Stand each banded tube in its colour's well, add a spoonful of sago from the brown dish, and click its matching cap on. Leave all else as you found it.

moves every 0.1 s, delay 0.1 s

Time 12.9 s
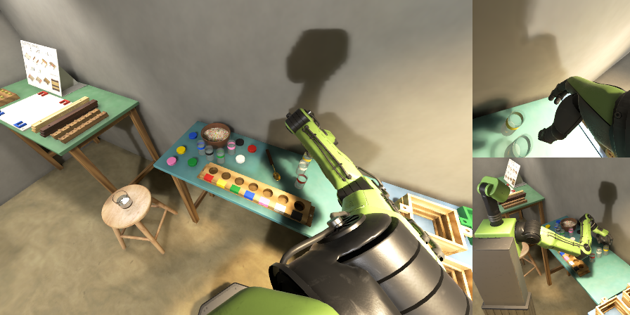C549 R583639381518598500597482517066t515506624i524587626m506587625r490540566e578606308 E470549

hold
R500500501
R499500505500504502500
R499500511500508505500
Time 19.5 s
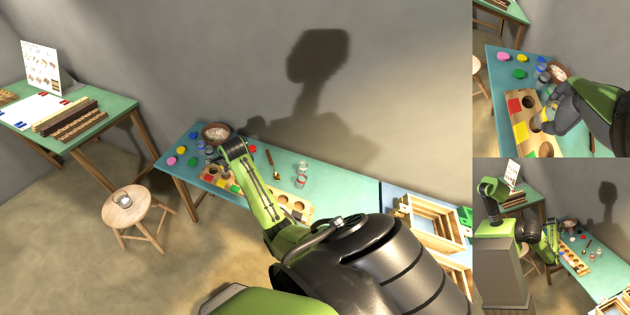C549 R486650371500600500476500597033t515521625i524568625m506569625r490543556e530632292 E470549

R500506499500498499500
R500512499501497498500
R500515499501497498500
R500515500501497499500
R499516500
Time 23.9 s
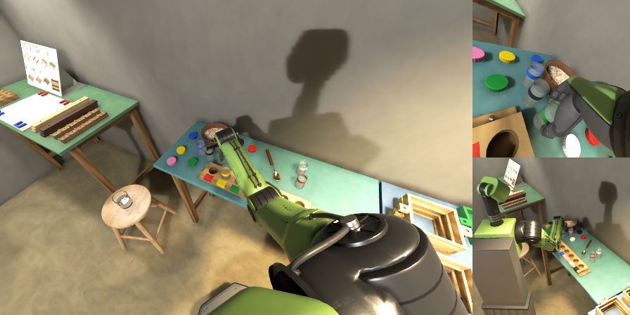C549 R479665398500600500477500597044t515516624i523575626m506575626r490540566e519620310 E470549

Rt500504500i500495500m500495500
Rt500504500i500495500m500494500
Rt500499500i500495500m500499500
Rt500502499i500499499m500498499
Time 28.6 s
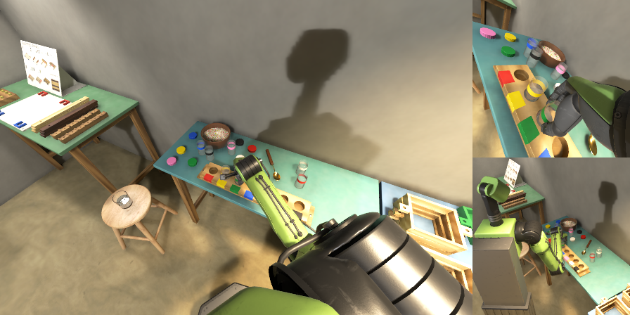C549 R501662364500600500488500599037t515519625i524570626m506570626r490543555e546635282 E470549

R500472500500503500500t500486500i500516500m500516500r500499505
R500469501500503500500t500490500r500499505
R497476509500502500500r500499505
R494486520500502500500r500499505
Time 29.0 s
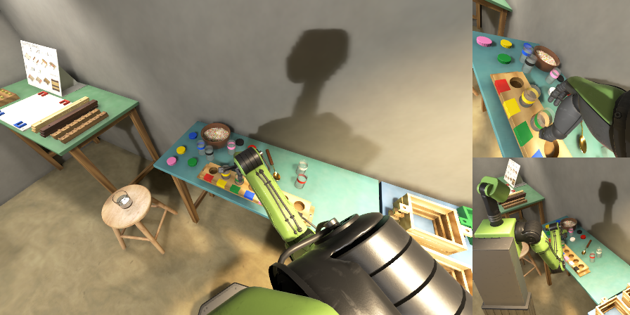C549 R501652364500600500492500600063t515507624i524585626m506585626r490542560e545634286 E470549

R489494534m501501500r500499504
R486498545500500500500r500499503
R484500553500499500500
R483500556
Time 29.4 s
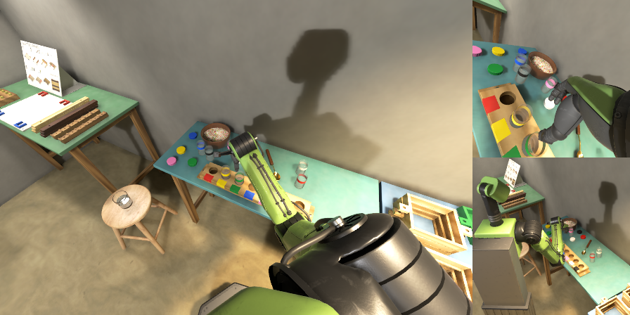C549 R496648379500600500493500600066t515506624i524587626m506588626r490541565e534628301 E470549

R482499558501498500500
R483499558501497500500
R484500554501497500500
R486501548501497501500
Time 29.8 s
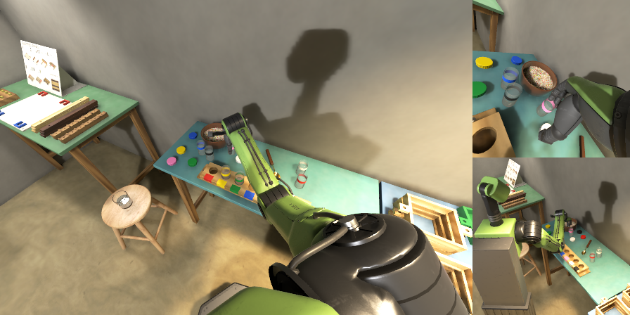C549 R490648401501600499491501600066t515506624i524587626m507588626r490540566e525618313 E470549

R489503536
R493504525501498500500
R497503512
R500501504
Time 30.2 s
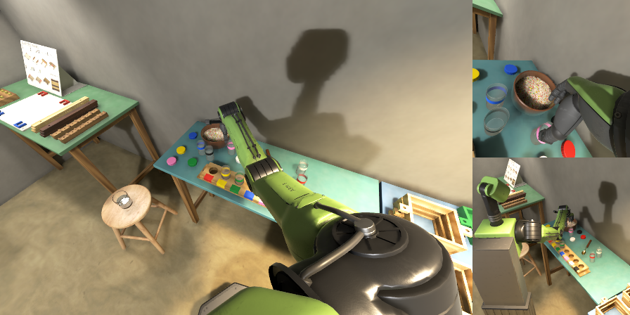C549 R485649416500600499487501599067t515506624i524587626m507588626r490540566e517604325 E470549

R501501500501500500500
hold
B500500501
B500500511
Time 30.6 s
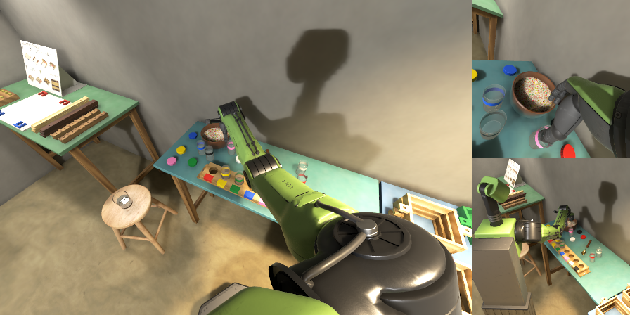C549 R485650418500600500486500599067t515506624i524587626m507588626r490540566e516603326 E470549

B500500529
R498500499 B501500545
R497500499 B501500551
R498500500 B501500544
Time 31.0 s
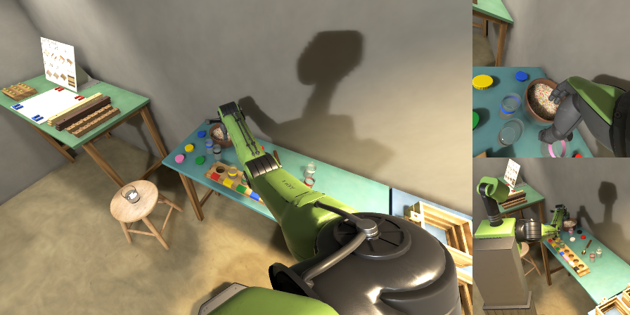C549 R484650418500600500486500599067t515506624i524587626m507588626r490540566e516603326 E470549

R501500500500500500500 B500500529
R502499500
R503499500
hold
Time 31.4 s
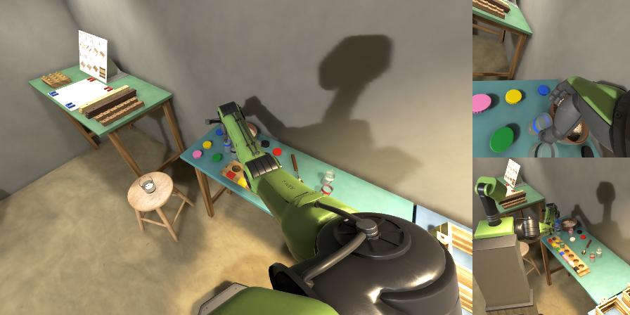C549 R485650418500600500486500599067t515506624i524587626m507588626r490540566e517603325 E470549

hold
hold
hold
hold
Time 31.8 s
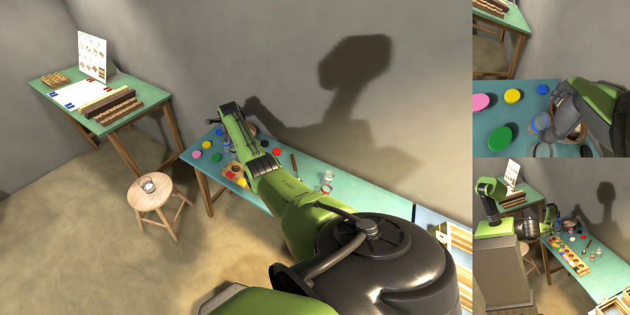C549 R485650418500600500487500599067t515506624i524587626m507588626r490540566e517603326 E470549

R502508499t500506501i500496500m500495500
R503517499
R502526499t500505500i500496500m500495500
R501529500500499500500t500503500i500496500m500495500
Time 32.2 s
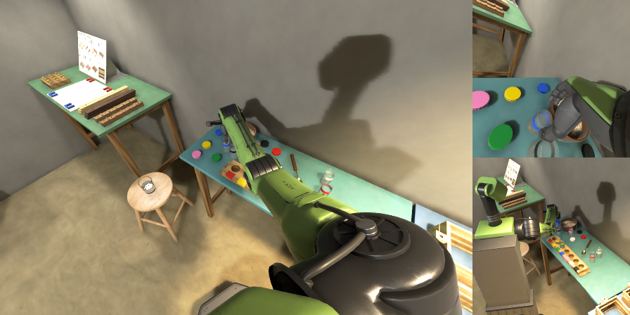C549 R485653417500600500487500599059t515510625i524584626m507584626r490540566e517604325 E470549

R500526500i500495500m500494500
R500520500501499500500t500503500m500494500
R500511500t500503500i500495500m500494500
Rt500504500i500495500m500494500
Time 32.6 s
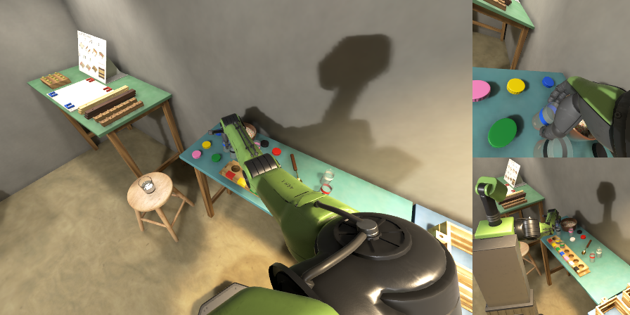C549 R485663417500600500485500599050t515513625i524579626m507578626r490540566e516603326 E470549

R500500500500500500500t500504500i500494500m500494500
Rt500504500i500494500m500494500
Rt500505500i500494500m500494500
Rt500505500i500494500m500494500
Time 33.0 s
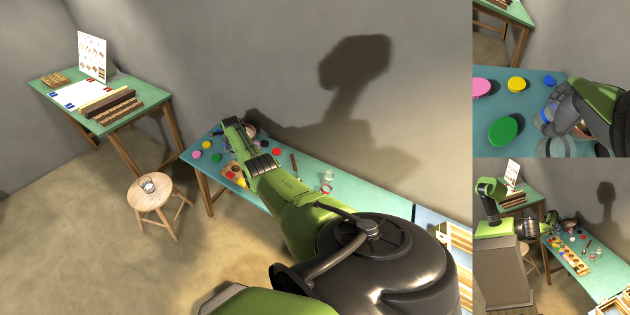C549 R486665417500600500485500599039t515518625i524572626m506570626r490540566e515603326 E470549

Rt500500499i500494499m500499499
Rt500502500i500498500m500497499
Rt501511498i500497499m500495498
Rt501518497i499495499m499492498r500500497
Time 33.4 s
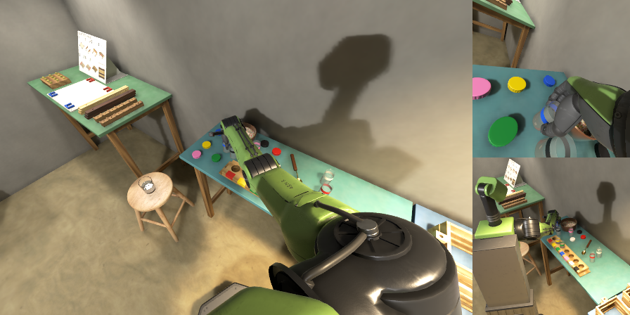C549 R486665417500600500485500599036t515517625i524567626m507568626r490540566e515603326 E470549

R500498500i499494498
R500488500i499493498r500500497
R500475500500501500500m500492497r500500497
R500460500500502500500
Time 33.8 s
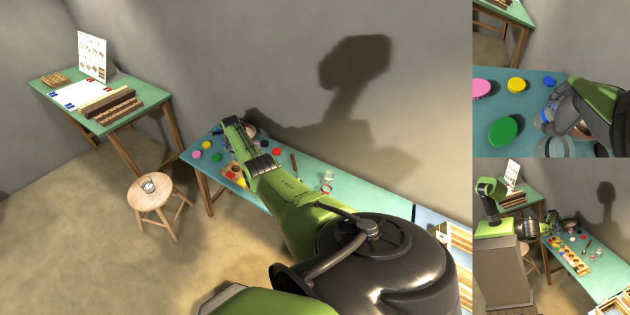C549 R486663417500600500485500599033t515520624i524568625m506567626r490540563e516603325 E470549

R501450498500503500500r500500497
R507449491500504500500t501516497m500492497r500501497
R514456482499506500500t501518496i499492498m500491497
R524470470499509500500t501520496i499491498m500490497r500501498
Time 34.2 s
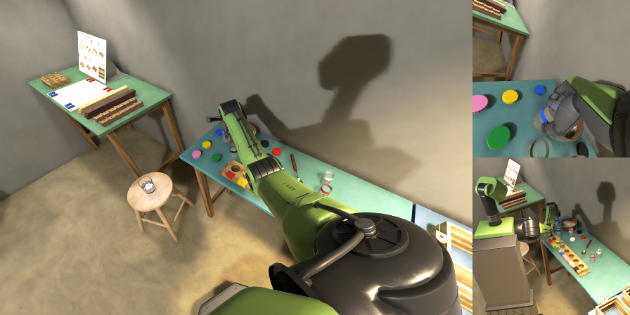C549 R487644416500600501489499599033t515520625i524567625m506567626r490541559e519606324 E470549

R533483460499511500500t501521495m500489496r500501498
R538495452499513500500
R540499450499515500500r500501499
R540501450499516500500
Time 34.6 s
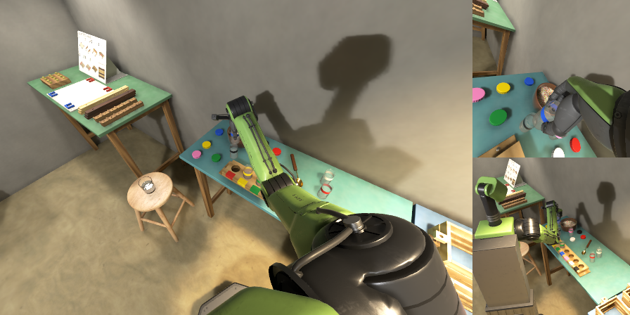C549 R501635398500600501507499600032t515520624i524567625m506567626r490542556e535619313 E470549

R540501450499517500500
R540501450499519500500
R541501450499520500500
R541501450500520499500
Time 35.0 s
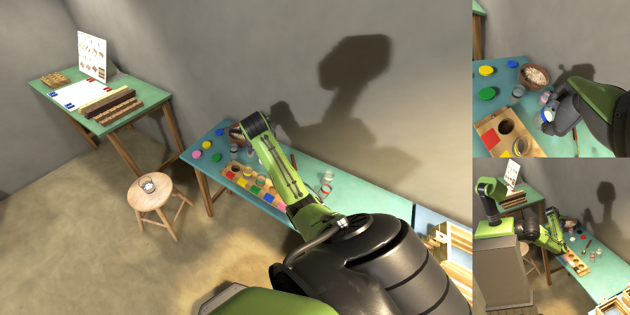C549 R516635380499600501529499596032t515520624i524567625m506567626r490543556e549623305 E470549

R540503451501519498500
R536507455502515497500
R531513461502511498500
R521521475499511500500
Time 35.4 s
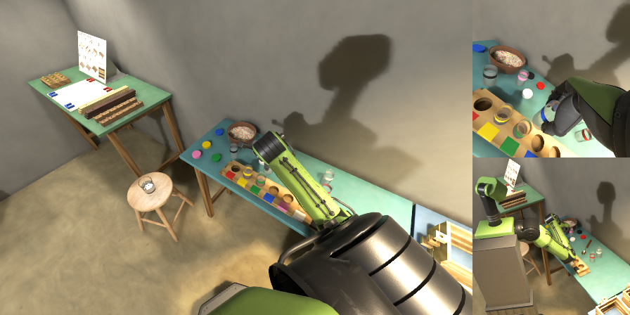C549 R532636359502600504553496585032t515520624i524567625m506567626r490543556e568623293 E470549

R511528488496512502500
R504529497496506502500
R501525500498499501500
R500515500
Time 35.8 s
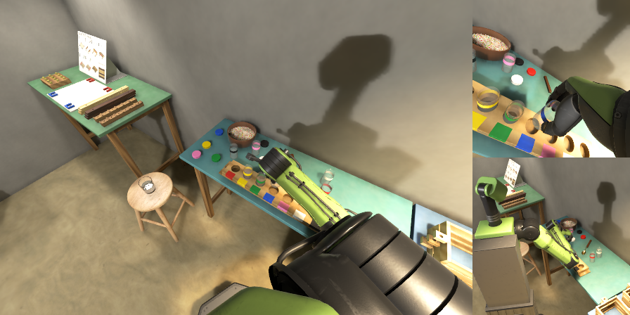C549 R538646352501600501564499577032t515520624i524567625m506567626r490543556e575623286 E470549

R500506499
hold
hold
R499500500500500500500
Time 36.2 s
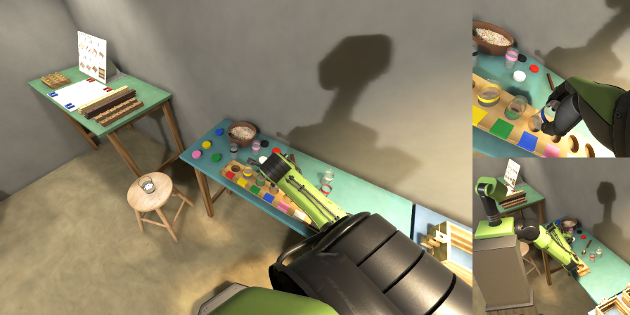C549 R538650352500600500562500579032t515520624i524567625m506567626r490543556e575623284 E470549

hold
R500501500500499500500
R500506501500495499500
R500511501500492499500
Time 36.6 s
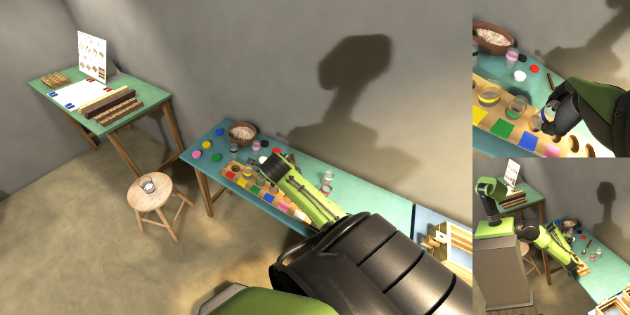C549 R538651352500600500561500579032t515520624i524567625m506567626r490543556e576623283 E470549

R500514500500490499500
R500515500500490499500
R499515500500491500500
R499515500500493500500i498490497
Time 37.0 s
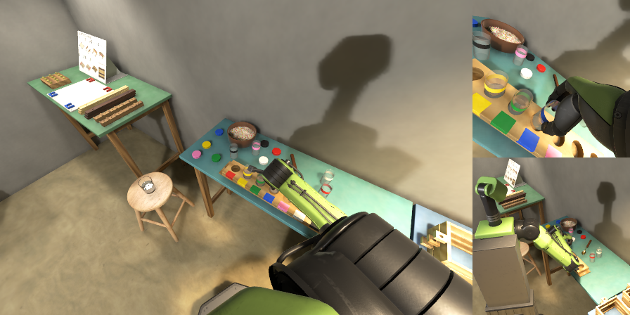C549 R538656353502600500550499586032t515520624i524567625m506567626r490543556e578623280 E470549

R499514500500494500500
R500513500501494500500
R500508500
R500503500t501518496i499492498m500491497
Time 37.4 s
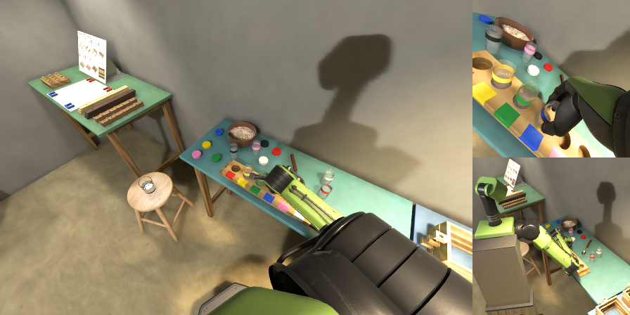C549 R538662353502600501542499591032t515520624i524567625m506567626r490543556e579623277 E470549

R499501500500500500500t501515497i499493498m500492497r500501499
hold
hold
Rt501516497
